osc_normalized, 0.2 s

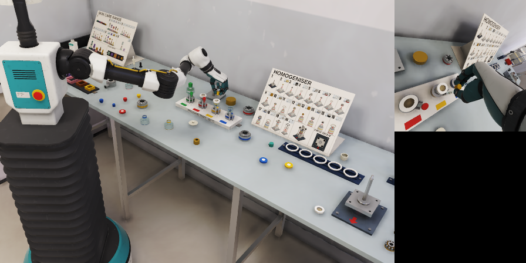R 344 -743 154, 0 0 -100, 1 -100 0, 9, tips 15 33 124, 24 55 125, 7 58 126, -10 41 62, -21 40 56. Base. Camera -1342 -624 1017, 84 -1 -55, 0 -100 2

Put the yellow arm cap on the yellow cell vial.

[0.002, -0.003, -0.003, 0.000, 0.000, 0.000, 1.00, 0.000, 0.000, 0.000, 0.000, 0.000, 0.000, 0.000, 0.000, 0.000, 0.000, 0.000, 0.000, 0.000, 0.000, 0.000, 0.025, 0.069, 0.014]
